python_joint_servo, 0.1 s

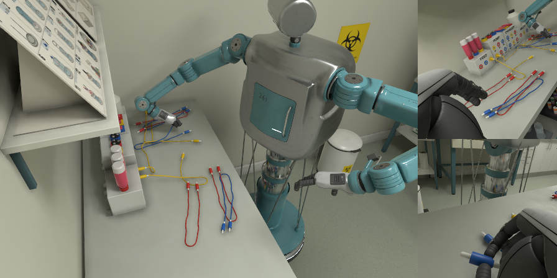R joints 32 55 -41 53 89 -108 -107, 256 -485 32, -51 -15 -85, -26 97 -1, 2, tips 18 34 106, 19 58 108, 6 44 65. L joints 85 103 -95 122 133 -53 -48, 292 327 250, -18 -34 -92, -64 75 -15, 96, tips 15 12 123, 21 -106 124, 4 -106 125. Torso joints 372. Base. Camera 960 574 978, -51 -58 -64, -75 66 0
right.servo_j([0.564, 0.955, -0.717, 0.920, 1.560, -1.888, -1.871])
right.gripper.move(0.002)
right.move_thumb(0.018, 0.034, 0.106)
right.move_index(0.019, 0.058, 0.108)
right.move_middle(0.006, 0.044, 0.065)
left.servo_j([1.489, 1.806, -1.663, 2.126, 2.326, -0.930, -0.830])
left.gripper.move(0.096)
left.move_thumb(0.015, 0.012, 0.123)
left.move_index(0.021, -0.106, 0.124)
left.move_middle(0.004, -0.106, 0.125)
torso.move(0.372)
base.move(0.000, 0.000, 0.000)

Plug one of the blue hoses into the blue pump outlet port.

right.servo_j([0.546, 0.971, -0.601, 0.837, 1.679, -1.830, -1.669])
right.gripper.move(0.000)
right.move_thumb(0.018, 0.039, 0.104)
right.move_index(0.019, 0.053, 0.105)
right.move_middle(0.006, 0.045, 0.064)
